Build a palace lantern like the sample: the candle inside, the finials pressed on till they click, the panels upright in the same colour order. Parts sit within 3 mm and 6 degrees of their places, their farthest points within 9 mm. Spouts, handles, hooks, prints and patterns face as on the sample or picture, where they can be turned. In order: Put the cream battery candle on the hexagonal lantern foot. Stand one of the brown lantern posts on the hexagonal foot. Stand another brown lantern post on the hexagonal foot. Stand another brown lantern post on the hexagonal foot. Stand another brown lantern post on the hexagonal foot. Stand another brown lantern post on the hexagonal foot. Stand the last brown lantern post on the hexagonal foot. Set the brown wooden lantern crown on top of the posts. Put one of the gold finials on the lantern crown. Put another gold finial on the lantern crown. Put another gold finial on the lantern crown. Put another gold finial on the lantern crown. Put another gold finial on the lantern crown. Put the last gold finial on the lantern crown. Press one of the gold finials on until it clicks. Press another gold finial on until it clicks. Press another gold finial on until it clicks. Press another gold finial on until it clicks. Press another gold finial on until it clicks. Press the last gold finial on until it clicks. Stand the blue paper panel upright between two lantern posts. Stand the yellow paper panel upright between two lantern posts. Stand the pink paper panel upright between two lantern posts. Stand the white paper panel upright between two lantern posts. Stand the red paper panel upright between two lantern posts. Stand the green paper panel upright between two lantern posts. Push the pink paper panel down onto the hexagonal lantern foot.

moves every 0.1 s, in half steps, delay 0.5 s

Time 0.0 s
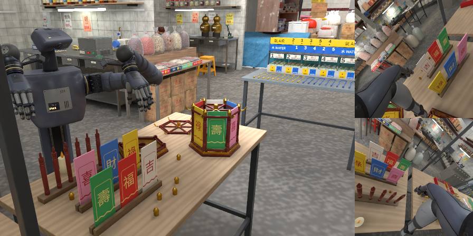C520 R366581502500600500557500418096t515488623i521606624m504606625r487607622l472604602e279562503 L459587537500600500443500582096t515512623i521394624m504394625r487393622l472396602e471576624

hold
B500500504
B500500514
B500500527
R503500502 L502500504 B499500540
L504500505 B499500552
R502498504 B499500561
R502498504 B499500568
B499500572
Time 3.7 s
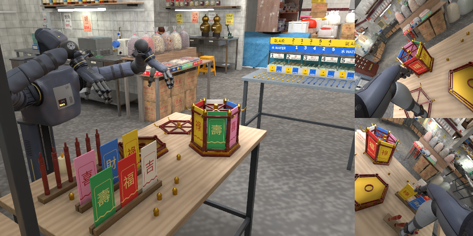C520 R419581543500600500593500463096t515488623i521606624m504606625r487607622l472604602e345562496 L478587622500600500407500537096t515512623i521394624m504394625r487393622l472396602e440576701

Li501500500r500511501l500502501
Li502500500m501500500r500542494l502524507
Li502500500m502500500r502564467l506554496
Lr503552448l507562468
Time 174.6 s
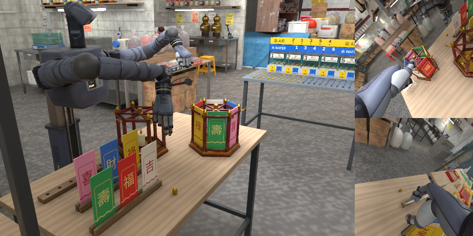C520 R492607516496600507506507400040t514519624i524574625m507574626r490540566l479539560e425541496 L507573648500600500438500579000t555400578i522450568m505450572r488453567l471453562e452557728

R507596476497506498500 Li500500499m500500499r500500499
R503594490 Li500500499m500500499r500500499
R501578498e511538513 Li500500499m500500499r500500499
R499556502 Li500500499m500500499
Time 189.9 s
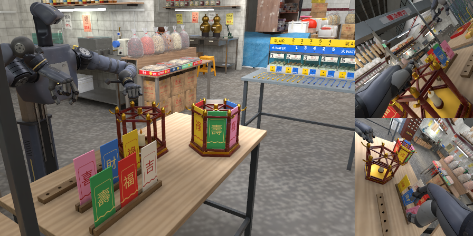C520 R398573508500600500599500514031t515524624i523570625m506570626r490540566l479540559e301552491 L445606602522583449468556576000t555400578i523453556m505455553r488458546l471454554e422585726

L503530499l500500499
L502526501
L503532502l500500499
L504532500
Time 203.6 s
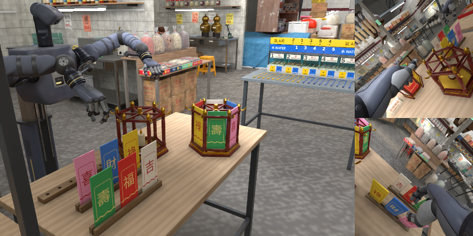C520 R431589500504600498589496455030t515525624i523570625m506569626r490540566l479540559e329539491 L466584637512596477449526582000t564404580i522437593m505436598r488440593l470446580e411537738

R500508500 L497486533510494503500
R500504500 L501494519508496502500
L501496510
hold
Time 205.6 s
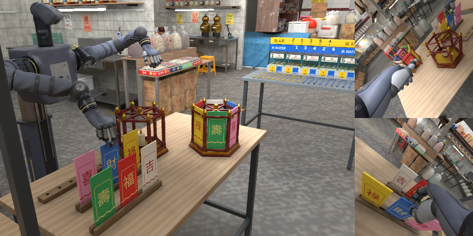C520 R437612499504600497583495445005t516539621i523560624m506558623r490540565l479539559e339544491 L462573666500600500438500579000t564404580i522437593m505436598r488440593l470446580e403548747

Rt500504500i500496500m500494499
Rt500504500i500496500m500494500
Ri500495500m500498500
Rt500499500i500495500m500501500
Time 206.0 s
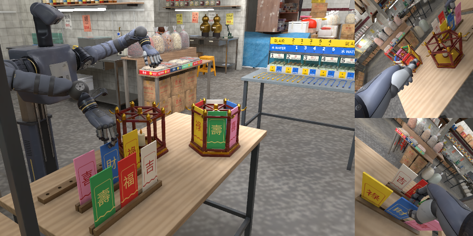C520 R437612499505600497583495445011t515534624i524560625m506560626r490540566l479539560e339544491 L462573666500600500438500579000t564404580i522437593m505436598r488440593l470446580e403548747

Rt500503499i500498500m500498499
Rt501510497i499498499m500494498r500500499l500500499
Rt502517494i498496497m499492496r500500497l501500497
Rt502520493i498493497m499491496
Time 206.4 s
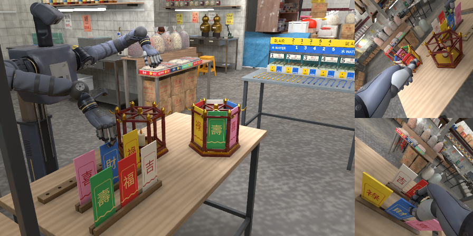C520 R437612499505600497583495445002t515538625i524555625m506554626r490540566l479539560e339544491 L462573666500600500438500579000t564404580i522437593m505436598r488440593l470446580e403548747

R500498500i498493497r500500497
R500482500t502518493r500500497l501500497
R500462500m499490495e492480502
R500446500r500500497
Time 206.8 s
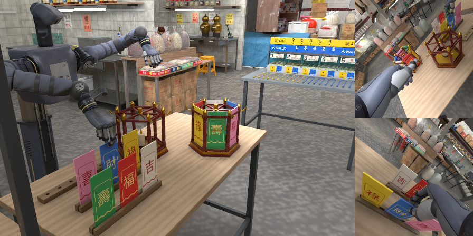C520 R437612499505600497583495445000t515538625i524554626m507553626r490540565l478539559e339544491 L462573666500600500438500579000t564404580i522437593m505436598r488440593l470446580e402548747

R503438502r500500497l500500498
R522432501500494500500
R548430505500488500500
R576444509500484500500t502517494i499492497r499501498l500501498
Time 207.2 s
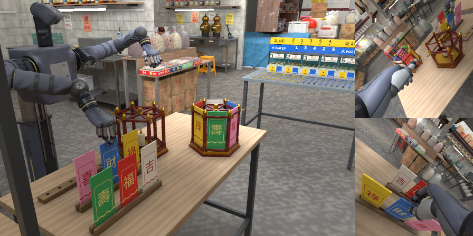C520 R437609499505600497583495445000t515540624i523554625m506554626r490540561l479539556e339544491 L462573666500600500438500579000t564404580i522437593m505436598r488440593l470446580e402548747

R595460516500478500500e575478530
R596464530500476500500e578484534
R587458546499474497500e572486535
R568454562499474497500r500502499l500501499e559484534
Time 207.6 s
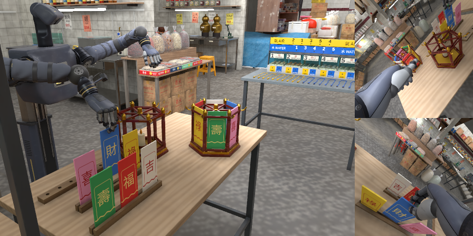C520 R439597499505600497584494447000t515540624i523554625m505553626r491540559l479539553e338539492 L462573666500600500438500579000t564404580i522437593m505436598r488440593l470446580e403548747

R553450577499476497500e550484534
R543448585499476497500e544482535
R539448588501476498500e542482536
R539448588500476500500e543482541
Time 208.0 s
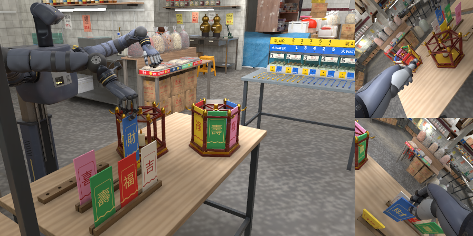C520 R460586505505600498593495462000t515540625i524554625m505553626r490541557l479540552e353535498 L462573666500600500438500579000t564404580i522437593m505436598r488440593l470446580e403548747

R538450587500478500500
R538450587501478498500
R538448587499476497500
R539450588499476497500
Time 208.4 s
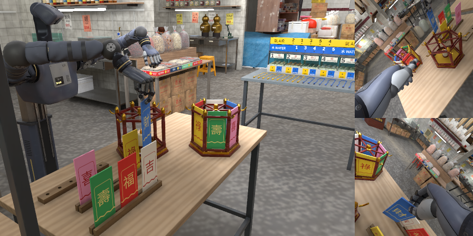C520 R472575522506600499598494481000t515540625i524554625m505553626r490542556l478541551e365531506 L462573666500600500438500579000t564404580i522437593m505436598r488440593l470446580e402548747

R539450588500476500500e548486569
R537448588500476500500
R531446590501476498500t501517494r500501500l500501500
R516452592501476498500
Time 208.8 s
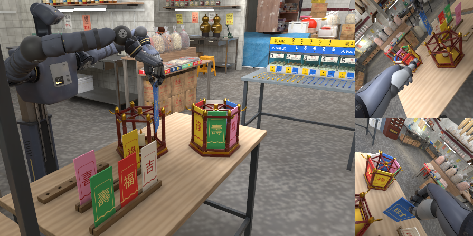C520 R479565539507600500600493496000t515540625i524554625m505553626r490542556l478541551e375528516 L462573666500600500438500579000t564404580i522437593m505436598r488440593l470446580e403548747

R497456593501476498500
R473460591499476497500
R453470586498476499500e488474505
R448494574500478500500e485482487
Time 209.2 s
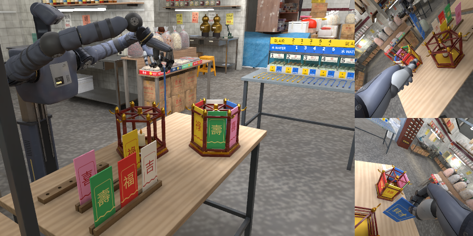C520 R488552561507600501598493517000t515540625i524554625m505553626r490542556l478541551e386525531 L462573666500600500438500579000t564404580i522437593m505436598r488440593l470446580e403548747

R454520559502482501500e488496477
R474536533502490501500
R492540509
R500530500
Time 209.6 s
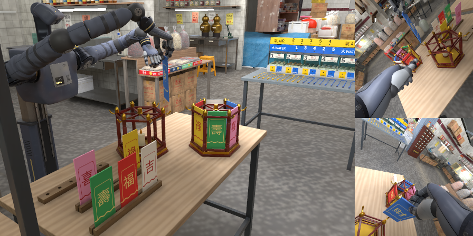C520 R486543582508600502593492535000t515540625i524554625m505553626r490543556l478542551e390523542 L462573666500600500438500579000t564404580i522437593m505436598r488440593l470446580e403548747

R500518500
hold
hold
hold
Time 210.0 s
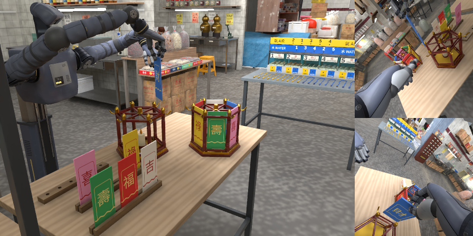C520 R478548592507600503589492545000t515540625i524554625m505553626r490543556l478542551e388521538 L462573666500600500438500579000t564404580i522437593m505436598r488440593l470446580e402548747

hold
R499502497500496500500
R498504496497494501500
R495506497497494501500
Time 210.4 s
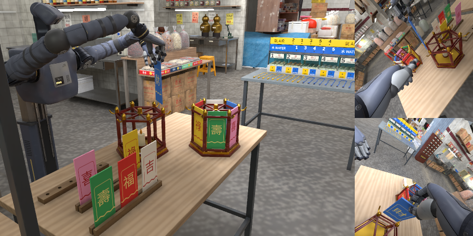C520 R478551592507600504589492545000t515540625i524554625m505553626r490543556l478542551e388523537 L462573666500600500438500579000t564404580i522437593m505436598r488440593l470446580e402548747

R496508500499496502500
R498518499499498502500t500516493i498491496
R498530499
R499534497
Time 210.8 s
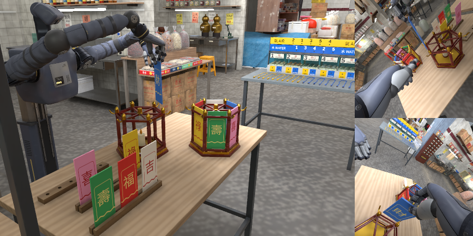C520 R478551592507600503588492546000t515540625i524554625m505553626r490543556l478542551e388523537 L462573666500600500438500579000t564404580i522437593m505436598r488440593l470446580e402548747

R501530498
R500526500t501517494i498493497
R500522500
R498518499e498500496
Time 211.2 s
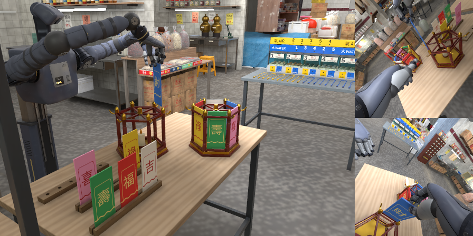C520 R477555592506600502587494549000t514540625i524554625m505553626r490543556l478542551e388525536 L462573666500600500438500579000t564404580i522437593m505436598r488440593l470446580e402548747

R497514501
hold
hold
R501500498
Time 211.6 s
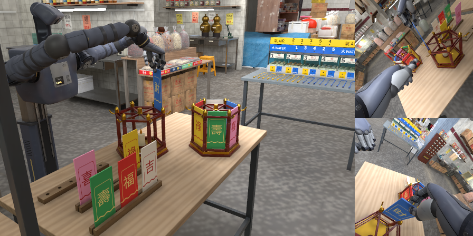C520 R477561591506600502587494549000t514539624i523553625m505553626r490543556l478542551e389528534 L462573666500600500438500579000t564404580i522437593m505436598r488440593l470446580e402548747

hold
R500502500
R499516502
R499534502
R500554500
